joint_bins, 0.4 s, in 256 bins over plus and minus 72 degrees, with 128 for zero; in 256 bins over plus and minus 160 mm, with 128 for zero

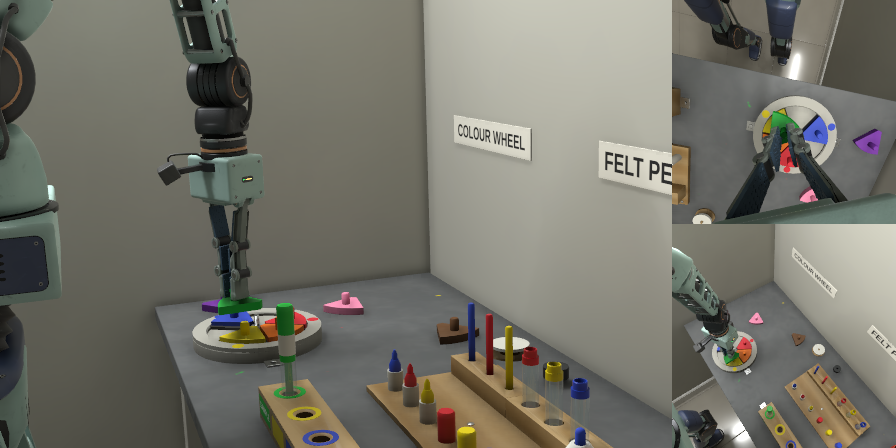R joints -23 31 11 132 -17 18 22, 325 188 900, 0 0 -100, -45 89 0, 12. Torso joints 435. Base. Camera 119 -1057 1239, 27 94 -20, 96 -29 -5

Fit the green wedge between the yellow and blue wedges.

127 133 136 125 114 129 107 0 128 128 128 128
